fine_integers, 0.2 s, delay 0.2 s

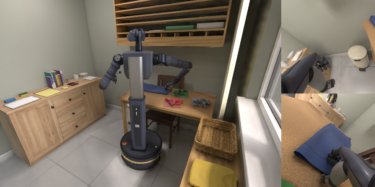R 447 -308 61, 2 10 -100, 26 96 10, 46, tips 15 16 124, 21 77 126, 4 78 125, -12 78 122, -28 80 109. L 382 417 183, 8 2 -100, -96 -25 -8, 36, tips 15 -21 124, 21 -72 125, 4 -73 125, -12 -73 121, -28 -75 109. Base. Camera -1400 -304 788, 90 19 -39, 19 -98 -3
44723,-30848,6143,4106,30995,1532,4649,1493,1597,12410,2068,7730,12561,409,7762,12540,-1209,7804,12173,-2769,7982,10948,38225,41654,18291,-24340,18780,-817,3644,1534,-2108,12418,2098,-7234,12499,386,-7270,12512,-1206,-7270,12116,-2758,-7486,10926,0,0,0

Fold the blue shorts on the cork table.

44768,-30808,5600,4100,30988,1533,4433,1508,1876,12407,2067,7477,12558,412,7503,12531,-1208,7563,12174,-2767,7791,10947,38227,41646,18283,-24340,18781,-814,3626,1524,-2120,12417,2093,-7304,12466,394,-7282,12570,-1204,-7274,12113,-2751,-7492,10923,1,0,2
